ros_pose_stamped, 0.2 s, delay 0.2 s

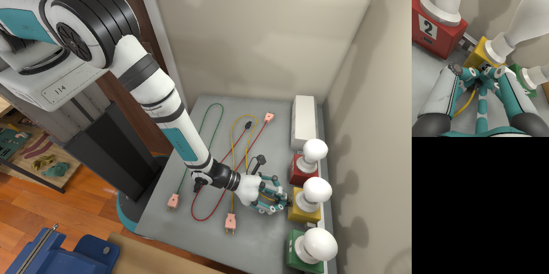R 775 48 48, 89 20 -41, 9 -96 -28, 17, tips 0 -17 142, 10 -4 141, 7 11 141, -6 19 144, -15 -11 144. Camera 743 -192 633, -40 48 -78, 86 48 -15
pose: {position: {x: 0.7745, y: 0.0480, z: 0.0477}, orientation: {x: -0.838, y: 0.037, z: -0.525, w: 0.141}}
gripper: {position: 0.0168}
thumb: {thumb_x: 0.0000, thumb_y: -0.0168, thumb_z: 0.1424}
index: {index_x: 0.0101, index_y: -0.0039, index_z: 0.1408}
middle: {middle_x: 0.0071, middle_y: 0.0105, middle_z: 0.1409}
ring: {ring_x: -0.0062, ring_y: 0.0187, ring_z: 0.1437}
little: {little_x: -0.0153, little_y: -0.0109, little_z: 0.1439}

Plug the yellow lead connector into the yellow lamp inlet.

pose: {position: {x: 0.7807, y: 0.0489, z: 0.0480}, orientation: {x: -0.838, y: 0.037, z: -0.526, w: 0.141}}
gripper: {position: 0.0019}
thumb: {thumb_x: 0.0000, thumb_y: -0.0166, thumb_z: 0.1423}
index: {index_x: 0.0098, index_y: -0.0029, index_z: 0.1400}
middle: {middle_x: 0.0069, middle_y: 0.0099, middle_z: 0.1402}
ring: {ring_x: -0.0060, ring_y: 0.0090, ring_z: 0.1401}
little: {little_x: -0.0092, little_y: -0.0029, little_z: 0.1400}
